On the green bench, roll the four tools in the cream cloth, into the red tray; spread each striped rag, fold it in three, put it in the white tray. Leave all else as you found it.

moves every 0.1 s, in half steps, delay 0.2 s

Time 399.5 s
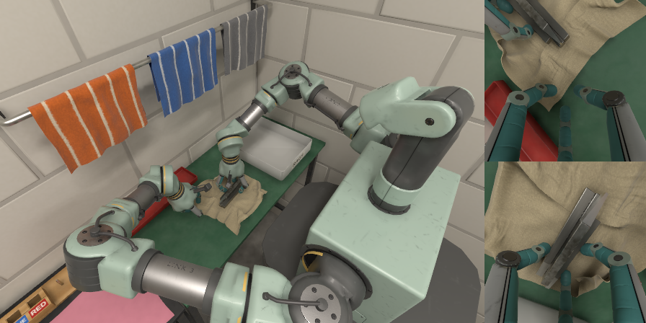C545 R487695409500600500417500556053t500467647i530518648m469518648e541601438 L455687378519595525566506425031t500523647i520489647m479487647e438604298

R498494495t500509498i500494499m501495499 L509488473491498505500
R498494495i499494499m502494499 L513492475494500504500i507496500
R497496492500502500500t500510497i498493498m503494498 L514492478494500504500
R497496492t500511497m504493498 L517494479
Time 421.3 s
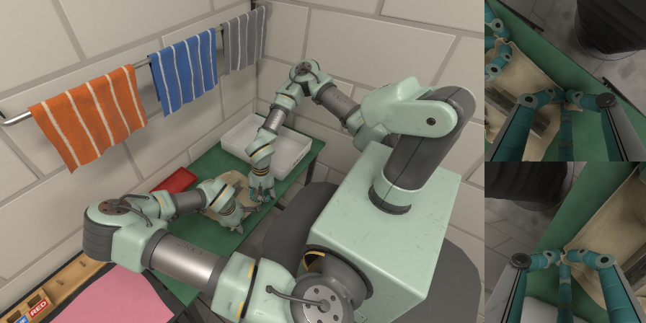C545 R514697396504600497418505556008t500486645i510505643m491505643e551602444 L492694369517596522546512412001t500509643i507497642m492497642e441602311

R500502500i488495494
Rt500513493i482491488m516491489
R501502498t500513493i481491488m517491489
R501504498t500521486i472486477m526485478
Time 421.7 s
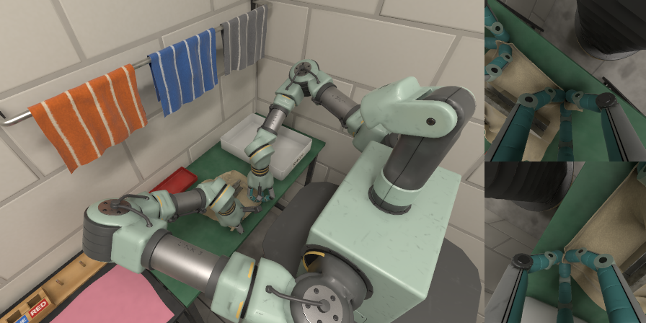C545 R513697396504600497418505556003t500489643i509503643m493504643e550603443 L492694369517596522546512412001t500509643i507497642m492497642e441602311

Rt500523485i470485474m528484475
R501504498t500524484i469484473m529484474
hold
R500502500
R500502500
hold
R501504498
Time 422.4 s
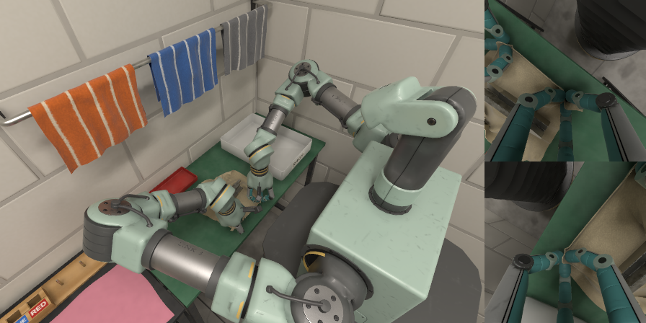C545 R513697396504600497418505556003t500489643i509503643m493504642e550603443 L492694369517596522546512412001t500509643i507497642m492497642e441602311

hold
hold
R501502498
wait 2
R503500499499496502500 L499494497500498500500
R502496501498494506500 L498492499
R504488502498490510500 L497486501497496501500
R502482501496488514500 L496484500497496501500
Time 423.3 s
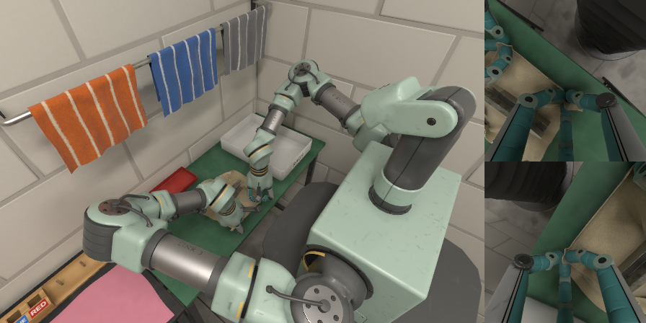C545 R513697396504600497417505555003t500489643i509503643m493504642e550603444 L492694369517596522547511412001t500509643i507497642m492497642e441602310

R501478503496486514500 L495480502497496501500
R500476504495484513500 L493478501497494501500
R497474507493484510500 L490476502495494502500
R494476508493484510500 L490478504495494502500
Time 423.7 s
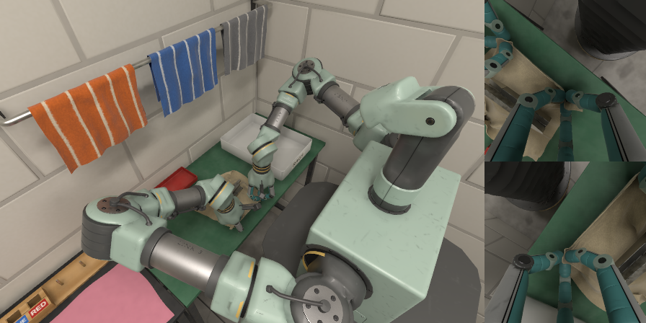C545 R512695396497600495413500549003t500489643i509503643m493504643e555601446 L491692369516596521549510413001t500509643i507497642m492497642e442600310

R492476510494484508500 L490480504495494502500
R489478511494484508500 L489480506497494501500
R489478511492486508500 L487480505497494501500
R489480511493488506500 L487482505
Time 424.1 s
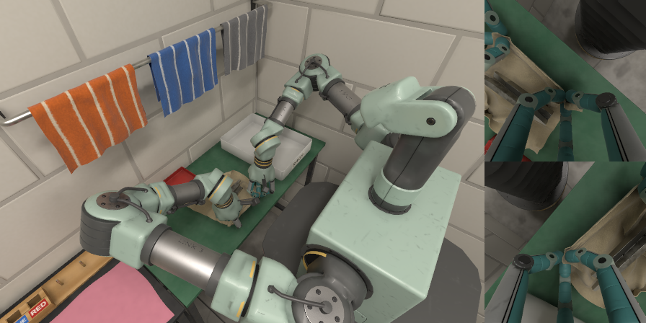C545 R511691398492599490409496541003t500490643i509503643m493504643e560599448 L489689370515597519552508415001t500509643i507497642m492497642e443597311

R489482511 L487484505
R487482510 L486484507
R487482510 L484484506
R485482511 L484484506
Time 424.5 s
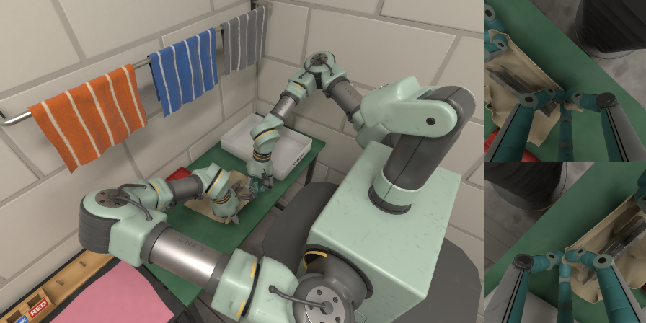C545 R509688400489598486406495535003t500490643i509503643m493504643e563598448 L487686372514597518553508416001t500509643i507497642m492497642e443595311

R485484511 L484484508
R484484513 L484484508
R484486513 L483484510
R484486513 L481486509
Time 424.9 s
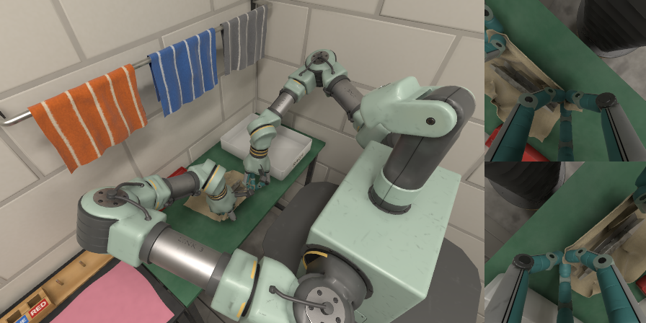C545 R506686402489598486406495535003t500490643i509503643m493504643e562596448 L484684374514597518553508416001t500509643i507497642m492497642e443594310

R486488513 L483488510
R486488512 L484490508
R489490511 L486492507
R492492508 L490492504
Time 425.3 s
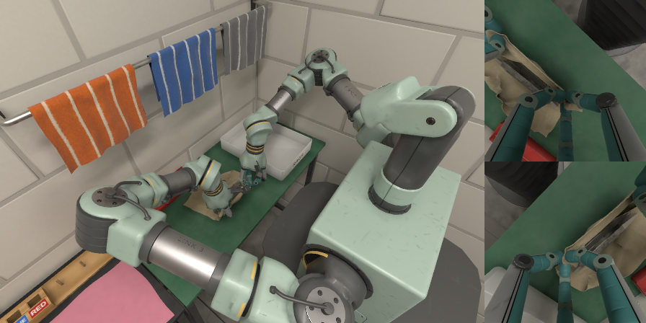C545 R502683404489598486406495535003t500490643i509503643m493504643e562595448 L481682376514597518553508416001t500509643i507497642m492497642e443593310

hold
hold
hold
hold
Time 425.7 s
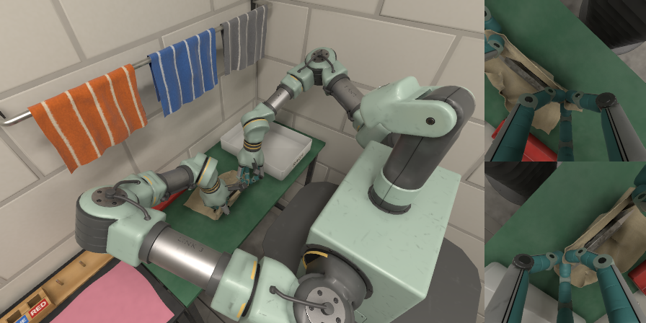C545 R501683405489598486406495535003t500490643i509503643m493504643e562595448 L480682377514597518553508416001t500509643i507497642m492497642e443593310

hold
hold
hold
R497498501 L496498498
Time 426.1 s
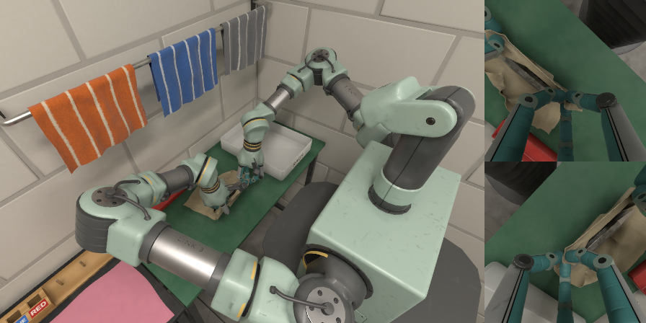C545 R501683405489598486406495535003t500490643i509503643m493504643e562595448 L480682377514597518553508416001t500509643i507497642m492497642e443593310

R495498502 L493498501
R491498505 L490498504
R488498508 L486498507
R485500509 L484500508
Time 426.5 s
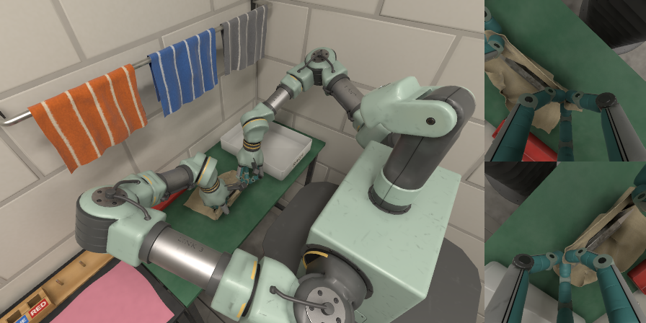C545 R500683406489598486406494535003t500490643i509503643m493504643e561595447 L479682377514597518553508416001t500509643i507497642m492497642e443593310

R485500511 L483500510
R485502511 L483502510499500502500
R484502513 L482502512
R485502511 L482502512
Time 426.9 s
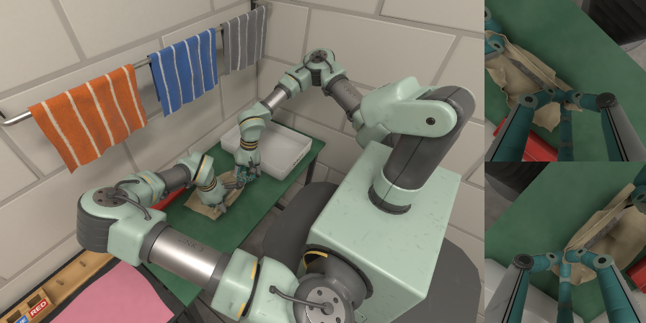C545 R497683408489598486406495535003t500490643i509503643m493504643e560596447 L476682380514597518553508416001t500509643i507497642m492497642e443594311

R485502511 L481504509
R485502511 L483504510
R485504511 L484504508
R485506511 L483506510
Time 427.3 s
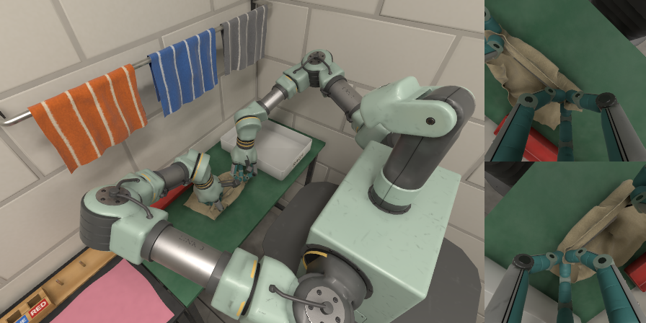C545 R495684410489598486406495535003t500490643i509503643m493504643e559597447 L474683382514598517553508416001t500509643i507497642m492497642e443595312

R485508511 L483508510
R485510511 L483510510
R487512510 L485512509
R487512510 L485514509
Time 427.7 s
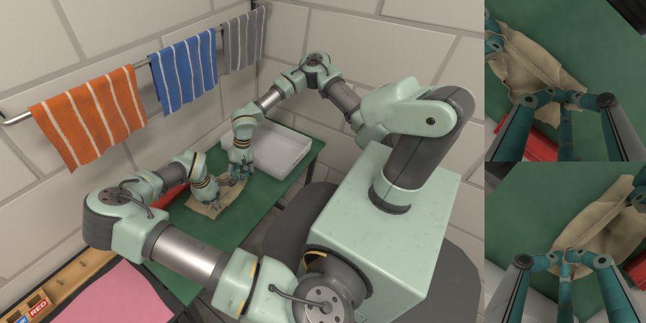C545 R492685412489598486406495535003t500490643i509503643m493504643e557598446 L471685384514598517553508416001t500509643i507497642m492497642e443597313

R487514510 L486514507
R487514510 L486514507
R490516509 L487516505
R491516507 L487516505
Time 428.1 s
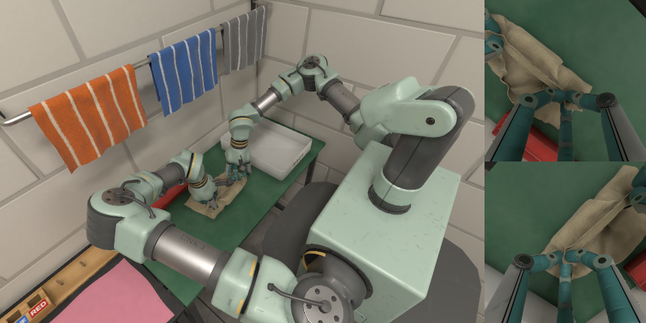C545 R489688414489598486406495535003t500490643i509503643m493504643e555600446 L469687386514598517553508416001t500509643i507497642m492497642e443599314

R491516507 L487516505
R491516507 L487516505
R492516508 L489518506
R494518504 L490520504
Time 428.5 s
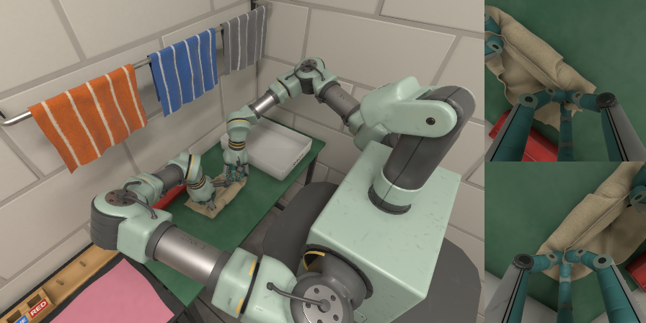C545 R487691415489598486406495535003t500490643i509503643m493504643e554602445 L467690387514597518553508416001t500509643i507497642m492497642e444602315

R496524505 L492522503
R497526503 L493520501
R499524502 L494516500
R503520499
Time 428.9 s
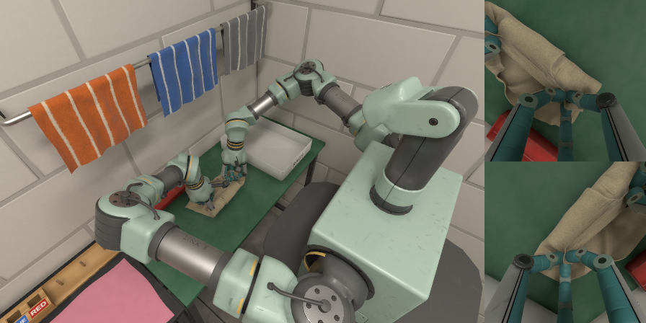C545 R486692417489598486406494535002t500491642i509504643m493504642e553604445 L465693389514597518553508416001t500509643i507497642m492497642e444604317

hold
L499502497
Rt500521486
hold
